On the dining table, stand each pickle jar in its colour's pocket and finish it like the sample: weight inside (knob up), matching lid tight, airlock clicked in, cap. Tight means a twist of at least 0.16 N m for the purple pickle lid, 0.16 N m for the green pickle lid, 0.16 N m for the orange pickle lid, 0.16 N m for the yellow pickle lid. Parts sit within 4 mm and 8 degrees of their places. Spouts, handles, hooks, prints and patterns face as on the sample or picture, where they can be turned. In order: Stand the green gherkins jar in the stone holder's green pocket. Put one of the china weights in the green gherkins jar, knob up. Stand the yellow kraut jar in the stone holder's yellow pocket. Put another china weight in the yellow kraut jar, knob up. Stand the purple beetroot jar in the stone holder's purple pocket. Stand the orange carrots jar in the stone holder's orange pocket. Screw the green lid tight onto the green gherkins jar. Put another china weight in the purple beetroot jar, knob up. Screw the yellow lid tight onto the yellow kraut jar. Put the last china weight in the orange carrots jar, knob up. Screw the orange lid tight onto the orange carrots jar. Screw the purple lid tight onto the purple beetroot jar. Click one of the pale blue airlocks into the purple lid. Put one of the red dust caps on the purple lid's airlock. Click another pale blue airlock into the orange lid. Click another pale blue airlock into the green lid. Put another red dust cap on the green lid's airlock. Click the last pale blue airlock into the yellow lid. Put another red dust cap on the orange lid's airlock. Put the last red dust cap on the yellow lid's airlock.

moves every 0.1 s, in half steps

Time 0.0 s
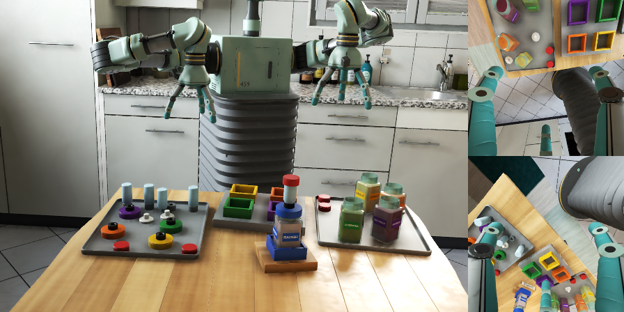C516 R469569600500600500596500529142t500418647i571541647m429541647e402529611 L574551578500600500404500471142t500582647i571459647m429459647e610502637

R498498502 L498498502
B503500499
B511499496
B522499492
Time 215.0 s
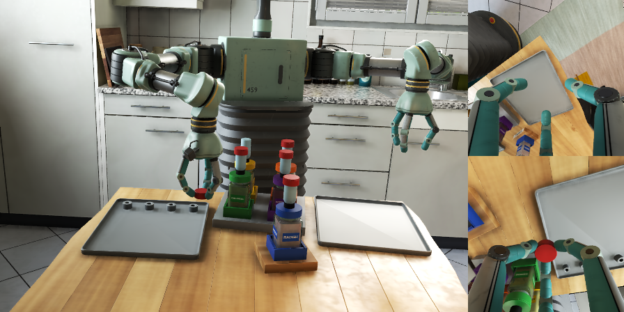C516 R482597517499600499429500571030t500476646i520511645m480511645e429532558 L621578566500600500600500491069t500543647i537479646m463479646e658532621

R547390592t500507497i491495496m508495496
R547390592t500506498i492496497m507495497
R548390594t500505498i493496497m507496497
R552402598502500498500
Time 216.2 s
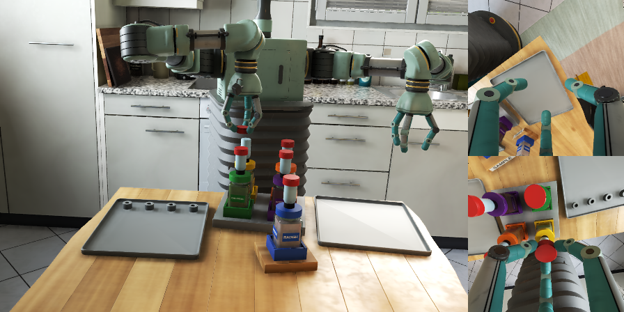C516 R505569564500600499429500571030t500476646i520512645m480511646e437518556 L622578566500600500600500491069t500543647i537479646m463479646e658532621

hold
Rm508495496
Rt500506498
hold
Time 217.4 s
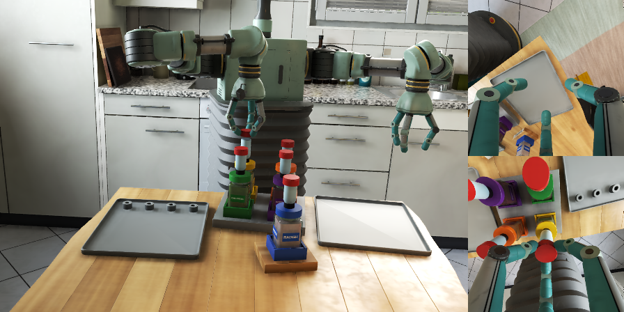C516 R508574570500600500429500571029t500477645i520511645m481511645e440521554 L622578566500600500600500491069t500543647i537479646m463479646e658532621

R498542498i476487486m523486486
R498542498
R498540498i477487487m522486487
hold
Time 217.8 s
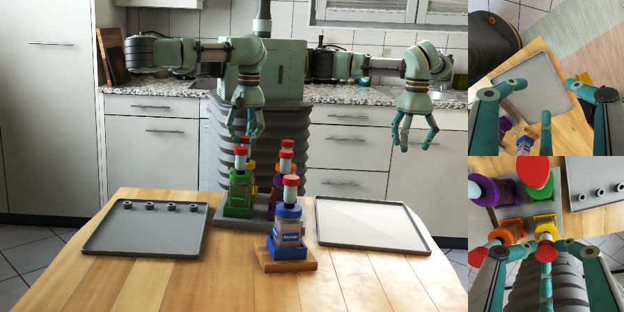C516 R508578570500600500429500571029t500477645i520511645m481511645e440525554 L622578566500600500600500491069t500543647i537479646m463479646e658532621

hold
R498518498i476487486m523486486
R498514498
R498510498t500519491i475486486m524486486
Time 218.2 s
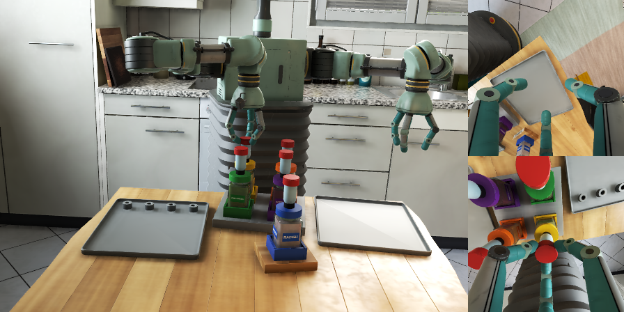C516 R508579570500600499429501571028t500478645i520511645m482511645e440525554 L622578566500600499600500491069t500543647i537479646m463479646e658532621

R498508498i475486485m524485485
hold
R500508498
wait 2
Rt500515493i480489489m519489489
Rt500505498i493496497m507496497
Rt500499500i501500500m499500500
Rt500498500i501501500m498501500
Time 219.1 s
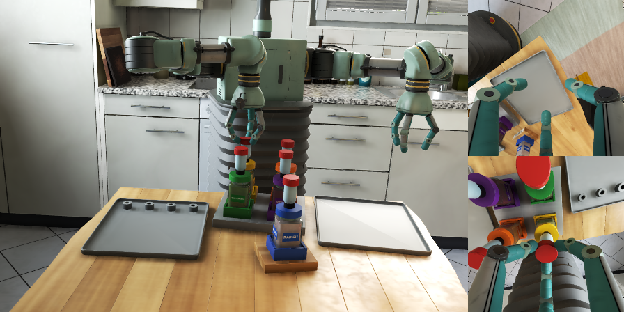C516 R508579570500600499429500571032t500476645i522512645m480512645e440525554 L622578566500600500600500491069t500543647i537479646m463479646e658532621

Rt500497500i502501500m497501500
Rt500496500i503502500m497502500
Rt500486501i512507501m488507501
Rt500482501i517510501m483509501
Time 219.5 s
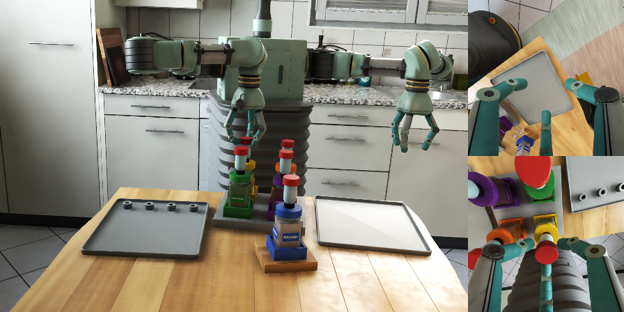C516 R508580570500600500429500571048t500467646i528516646m473516646e440525554 L622578566500600500600500491069t500543647i537479646m463479646e658532621

Rt500485501i514508501m485508501
hold
R499502496t500497500
hold
R499500496t500499500
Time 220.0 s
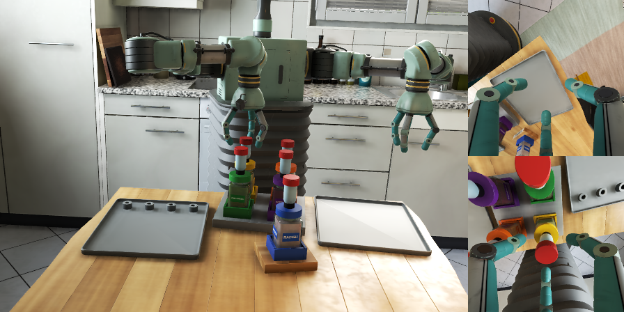C516 R508580570500600500429500571073t500455646i539522646m462522646e440525554 L622578566500600500600500491069t500543647i537479646m463479646e658532621

R492490497m499501500
R482476497
R454458498
R421448500
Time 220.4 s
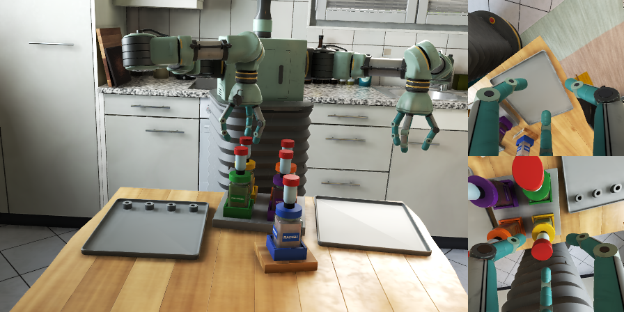C516 R506577570500600500429500571074t500455646i539522646m461523646e438523555 L622578566500600500600500491069t500543647i537479646m463479646e658532621

R388448503
R365454503
R355462503
R359468504
